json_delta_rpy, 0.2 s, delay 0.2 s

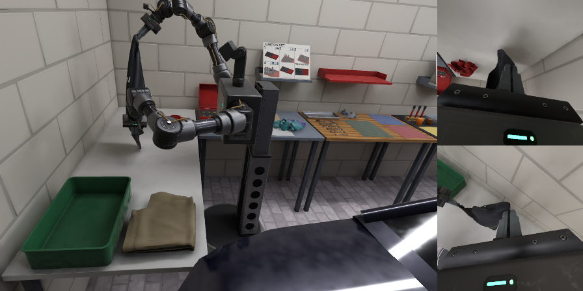R 587 -192 1475, 69 19 -70, 61 -68 42, 3. L 591 115 1049, 20 -54 -81, 97 23 9, 2. Base. Camera 334 1353 1626, -13 -88 -46, -99 11 7

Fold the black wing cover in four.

{"right": {"position": {"x": 9.8, "y": -18.2, "z": -19.6}, "rotation": {"roll": -4.5, "pitch": 1.4, "yaw": 3.7}, "grip": 0.03}, "left": {"position": {"x": 8.0, "y": 23.9, "z": 27.6}, "rotation": {"roll": 6.2, "pitch": -3.4, "yaw": -2.4}, "grip": 0.03}}
